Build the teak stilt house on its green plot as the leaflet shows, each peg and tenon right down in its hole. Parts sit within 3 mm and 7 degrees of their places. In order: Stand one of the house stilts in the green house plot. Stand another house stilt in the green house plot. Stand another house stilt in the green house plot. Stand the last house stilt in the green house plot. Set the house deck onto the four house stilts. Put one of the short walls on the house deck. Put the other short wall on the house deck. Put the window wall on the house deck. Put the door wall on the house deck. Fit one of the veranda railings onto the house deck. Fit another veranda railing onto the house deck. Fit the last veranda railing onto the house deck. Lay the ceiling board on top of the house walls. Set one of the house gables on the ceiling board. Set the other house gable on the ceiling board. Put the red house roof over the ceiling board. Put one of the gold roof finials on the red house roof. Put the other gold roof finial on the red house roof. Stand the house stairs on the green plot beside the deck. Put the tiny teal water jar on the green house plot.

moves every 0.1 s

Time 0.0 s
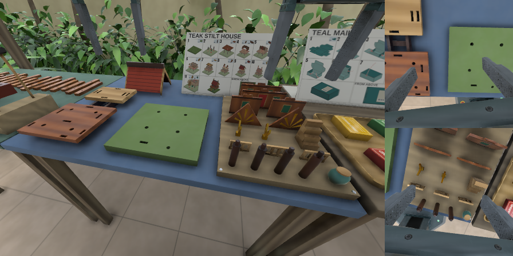C539 R559529328500600500600500495128e619481271 L444524369500600500600500495128e404480298 E502538

R500499499 L500499499
R500498499 L500498499
R500494499e499496502 L500494499e501496502
R500489499e499490502 L500489499e501491502
R499483499e499484502 L500483499e501484502
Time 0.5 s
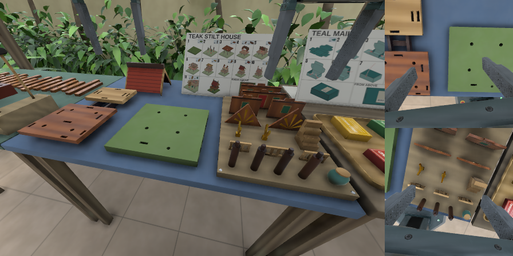C539 R559529328500600500600500495128e619480270 L444524369500600500600500495128e404479298 E502538

R499478499e499479502 L500478499e501480502
R499473499e499475502 L500473499e502476502
R500468499e498473502 L500468499e503474502
R500467499e498473502 L500467499e503474502
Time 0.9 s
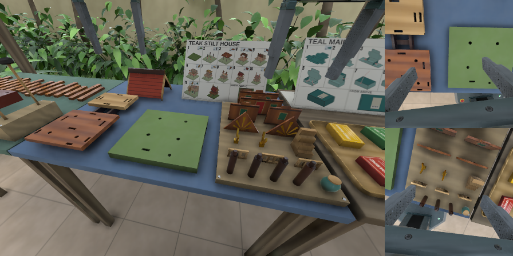C539 R559529328500600500600500495128e619481270 L444523369500600500600500495128e404480298 E502538

R500470499e499473502 L500470499e502474502
R500471499e499473502 L499471499e502474502
R500471499e499473502 L499472499e502474502
R500472499e499474502 L500473498e501475502
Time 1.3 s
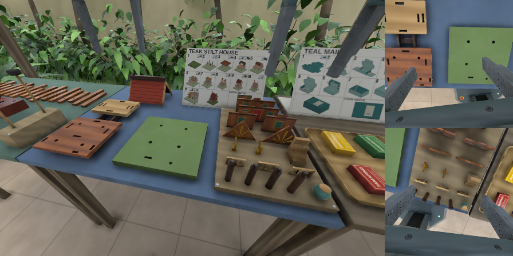C539 R559528328500600500600500495128e618481270 L444522369500600500600500495128e405480298 E502538

R500473499e499474502 L500472498e501475502
R500474499e500474502 L500473498e501475502
R500473499e500474502 L500472499e501475502
R500473498e500474502 L500474499e501475502
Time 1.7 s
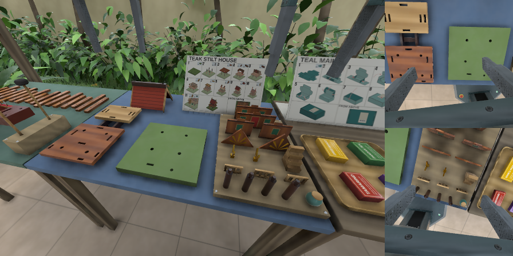C539 R559528328500600500600500495128e618479270 L444522369500600500600500495128e405478298 E502538

R500473498e499474502 L500473499e501475502
R499472499e499474502 L499472499e502475502
R499473499e499474502 L499473499e501475502
R499473499e499474502 L500473499e501475502
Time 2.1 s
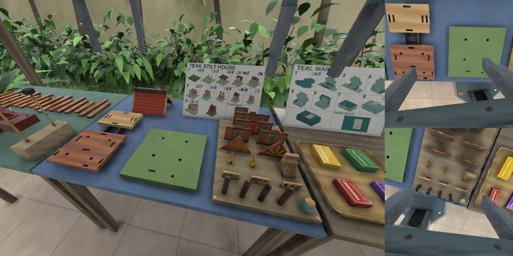C539 R559527328500600500600500495128e618481270 L444522369500600500600500495128e405479298 E502538

R500473499e500474502 L500474499e501475502
R500473499e500474502 L500473499e501475502
R500473499e500474502 L500473499e501474502
R500472499e499473502 L500471498e502474502
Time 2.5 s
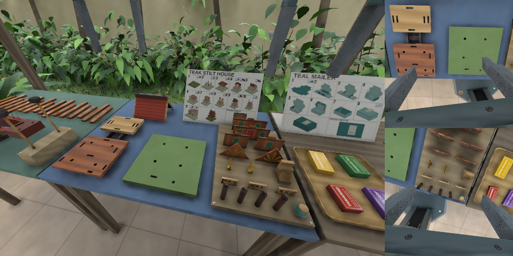C539 R559528328500600500600500495128e619480270 L444522369500600500600500495128e405478298 E502538

R500473499e499474502 L500473498e501474502
R500473499e499474502 L500473498e501475502
R499473498e499474502 L499474499e501475502
R499475499e500475502 L499476499e500475502
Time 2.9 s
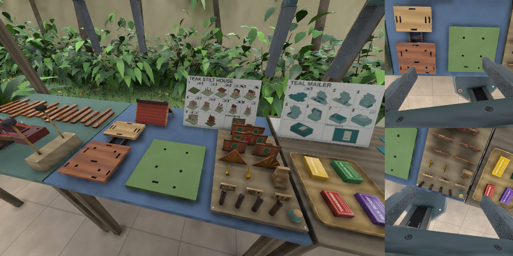C539 R559528328500600500600500495128e619480270 L444522369500600500600500495128e404478297 E502538

R499480499e501477502 L499480499e499477502
R500486499e501483503 L500486499e499484502
L500492499
L500496499
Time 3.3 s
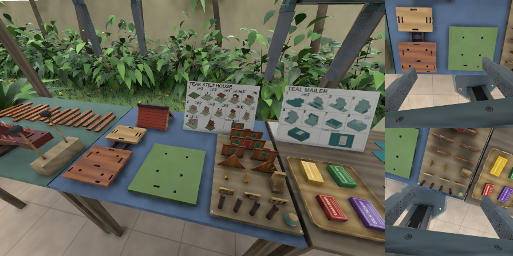C539 R559530328500600500600500495128e619481270 L444524369500600500600500495128e404480297 E502538

R500498499
hold
hold
R499497498
R500495499e499496502 L500495499e502497502
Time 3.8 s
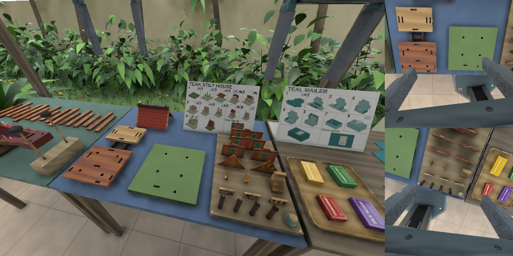C539 R559529328500600500600500495128e619481270 L444524369500600500600500495128e404480297 E502538

R500490499e499491502 L500490499e502492502
R500484499e499485502 L500483499e501486502
R499478498e499480502 L499478498e501480502
R499473498e499476502 L499473498e502477503
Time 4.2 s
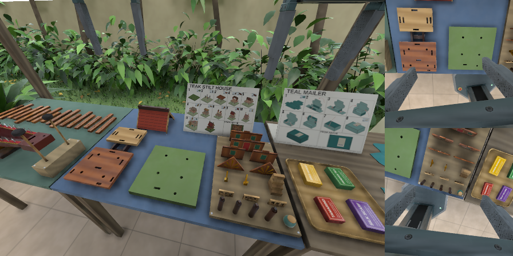C539 R559529328500600500600500495128e619481270 L444524369500600500600500495128e404480297 E502538

R499468498e498474502 L499468498e504475503
R500468499e498474502 L500468499e504475503
R500469499e498474502 L500469499e504475503
R500473499e499475503 L500473499e502475503
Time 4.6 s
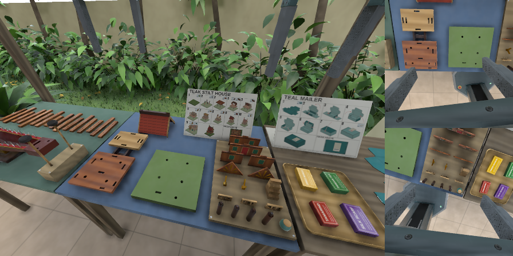C539 R559528328500600500600500495128e619480270 L444522369500600500600500495128e405478297 E502538

R500473499e499474502 L500474498e502475503
R500473499e499474502 L500473498e502475503
R500472498e499474502 L500472498e502475503
R499473498e499474503 L500472499e502475503
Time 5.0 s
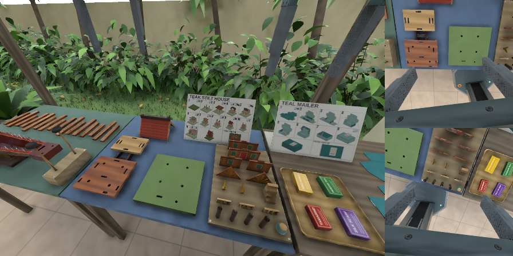C539 R559528328500600500600500495128e618481270 L444522369500600500600500495128e405479297 E502538

R499472498e499474503 L500473499e502474503
R500472499e499473503 L500472499e502474503
R500471499e499473502 L499471498e502474502
R500473499e499474502 L499472498e502475502
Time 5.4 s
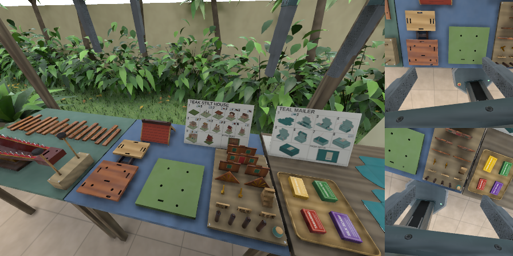C539 R559528328500600500600500495128e619481270 L444522369500600500600500495128e405479297 E502538

R500474498e499475502 L499474498e501476502
R500474498e499475503 L500474499e502476503
R500473499e499474503 L500473499e502475503
R499473499e499474503 L500473499e502475503
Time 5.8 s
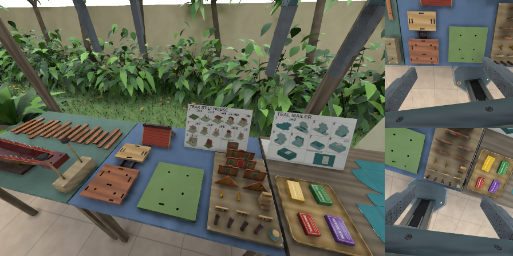C539 R559528328500600500600500495128e619481270 L444522369500600500600500495128e405479297 E502538

R499472499e499474503 L500472498e502475503
R499473498e499474502 L500474498e501475503
R500473498e499474502 L500473498e502475503
R500473498e499474502 L499474498e502475503
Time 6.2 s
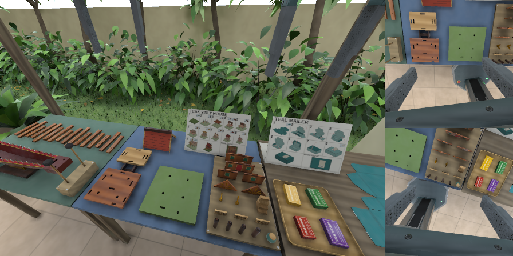C539 R559528328500600500600500495128e619479270 L444522369500600500600500495128e404478297 E502538

R500473499e499475503 L499473499e502475503
R500474499e499475503 L500474499e501475503
R500478499e501475503 L500478499e500475503
R500484498e501480502 L500483498e499480502
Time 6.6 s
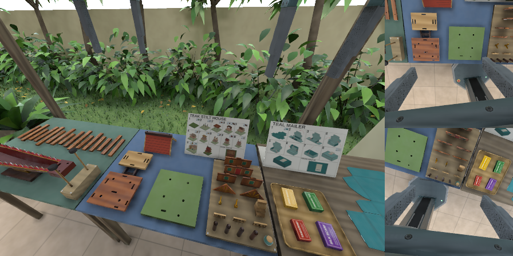C539 R559528328500600500600500495128e619481270 L444523369500600500600500495128e404480297 E502538

R499490498 Le500488502
hold
hold
L499498499
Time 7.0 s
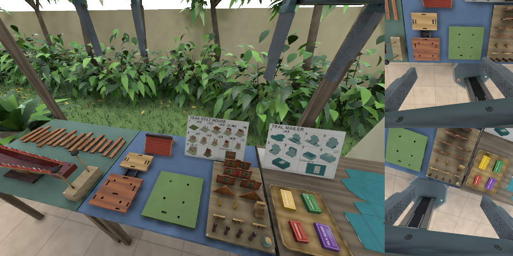C539 R559530328500600500600500495128e619481270 L444524369500600500600500495128e404480297 E502538

R500498499
hold
hold
B500503498
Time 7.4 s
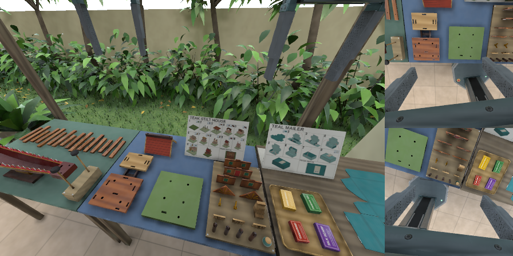C539 R559529328500600500600500495128e619481270 L444524369500600500600500495128e404480297 E502538

B502513494
B504528487
B507542480
B508552475
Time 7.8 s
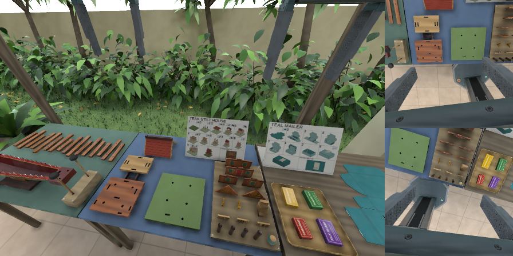C539 R558530328499600500600501495128e618481271 L443524369499600500600501495128e403480296 E502538

B510559473
B510561472
B510559472
B508552475
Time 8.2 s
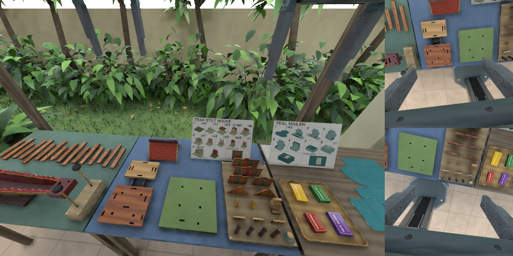C539 R560529328500600500600500495128e623481271 L444524369500600500600500495128e407480296 E502538

B507542479
B505529486
B502516492
hold
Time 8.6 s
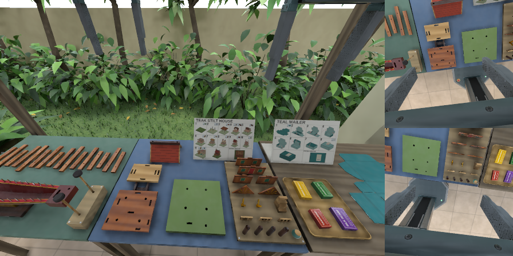C539 R560529327500600500600500495128e621481269 L445524369500600500600500495128e406479296 E502538

hold
hold
hold
hold
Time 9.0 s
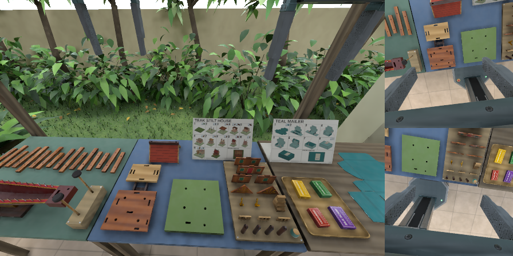C539 R559529328500600500600500495128e618481270 L444524369500600500600500495128e403480297 E502538

hold
hold
hold
hold
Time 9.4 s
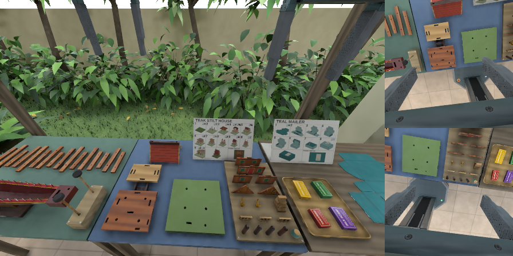C539 R559529328500600500600500495128e619481270 L444524369500600500600500495128e404480297 E502538

hold
hold
hold
E499503
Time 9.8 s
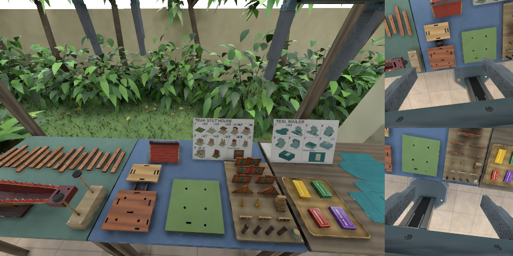C539 R559529328500600500600500495128e619481270 L444524369500600500600500495128e404480297 E502538

E497518
E493538
E490551
E491545
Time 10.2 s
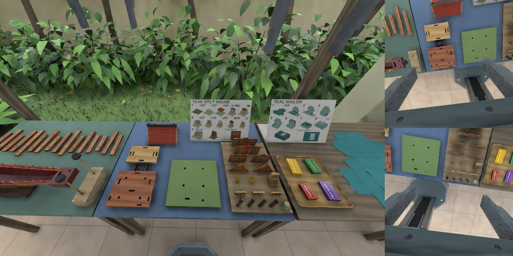C547 R556526331500600500600500498128e618478275 L440521368500600500600500498128e402476295 E501546

hold
hold
hold
hold
hold
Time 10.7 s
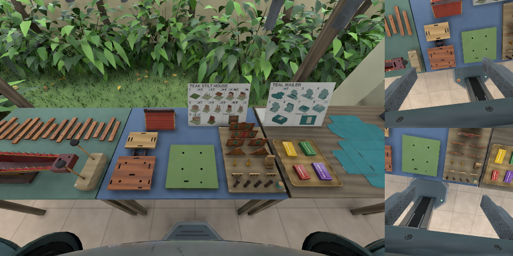C551 R555524332500600500600500499128e617476277 L438519368500600500600500499128e401475295 E500550

hold
R500501498 L499501497
R500513496 L495512494e486510504
R500527493 L490525490500498500500e474515501
R499544490 L483542486500492500500e463518496
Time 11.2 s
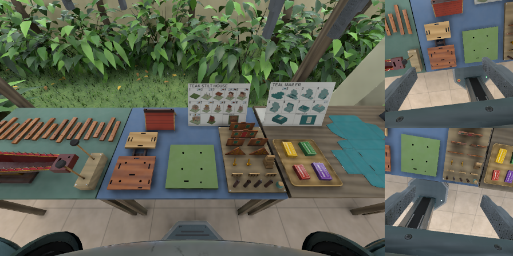C551 R555530331500600500600500499128e618477277 L436524367500600500600500501128e396477295 E500550

R499556489 L478552483500486500500e457522493
R499563487 L476558481500482500500e454526493
R500565486 L476561480500480499500e453533495
R500566486 L477561480500480499500e455535495
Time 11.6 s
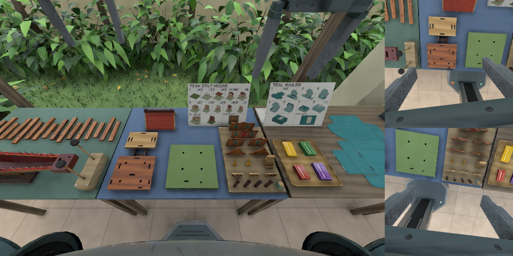C551 R555549328500600500600500499128e624483279 L429542362500600500598500518128e381485292 E500550

R500566486500500500490 L476562479500479500500e459535494
R500566487 L476561479500479500500e460538495
R500566487500500500487 L476561479500479500500e463538494
R500566486 L477561480500480499500e464541494
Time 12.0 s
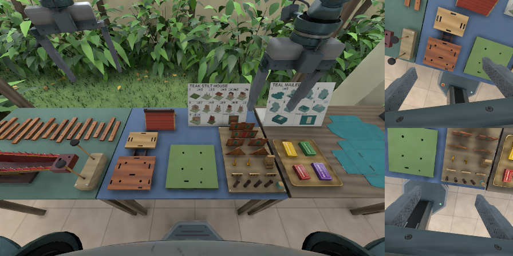C551 R555575323501600500600499499106e628490283 L420566355500600500589500545128e367497289 E500550

R500566486500500501487e510535524 L476561480500480500500e467542493
R500565486e509539527 L476561480500480500500e470542492
R501566487500500501487 L477561480500479500500e470546492
R501566487e506544529 L477560480500479500500
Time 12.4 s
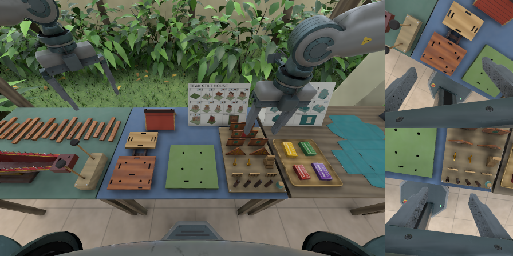C551 R555597319500600500600500499080e631501291 L412587348500600500576500565128e356511286 E500550

R500566487500500500487e504546529 L477561480500479500500e474544490
R500566486e504553529 L476561480500480500500e476542488
R500565487501500500487e503555528 L477561480500480500500e478546486
R500566486e501556526 L476561480500480500500
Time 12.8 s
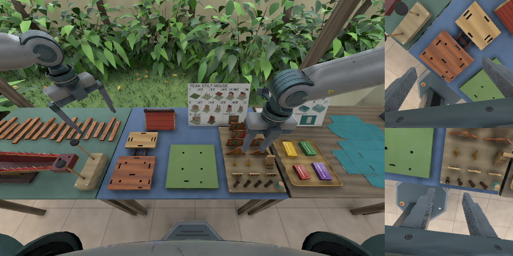C551 R555620315500600500600500499054e632517301 L404608342500600500558500581128e347526281 E500550

R500566487501500501490e504563521 L477561480500479500500
R501566487e501562519 L477561480500479500500e486537483
R501566487e500561515 L477560480500479500500e485539481
R501566487e500565511 L477561479500480500500e488536482
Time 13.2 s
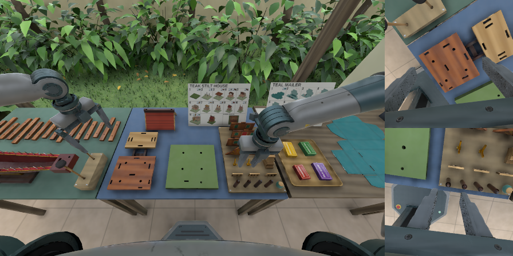C551 R555643311500600500600500499044e633538308 L396629336500600500536500593128e341540275 E500550

R500566488e499564508 L476561480500480500500
R500564489 L477561481500480500500
R501560490 L478561482501479500500e493528487
R501549493e497544499 L481560483501481500500
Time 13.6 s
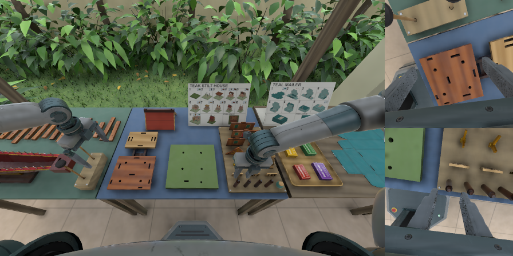C551 R555664308500600500600500499044e632558310 L388651330500600500513500599128e338550269 E500550

R501536495e500537495 L484558485501484500500
R501521497e504527493 L488547489500489501500e502519501
L493535493e501516503
L497520496e501513502
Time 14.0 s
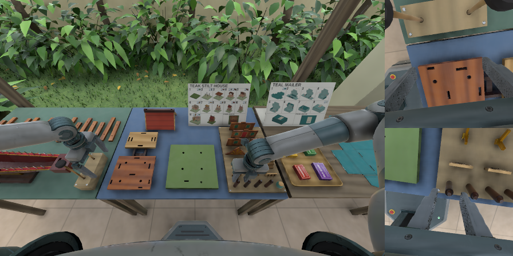C551 R555672307500600500600500499044e632568309 L384667327500600500500500600128e338557268 E500550

L500509498501500500500e501506502
hold
hold
hold
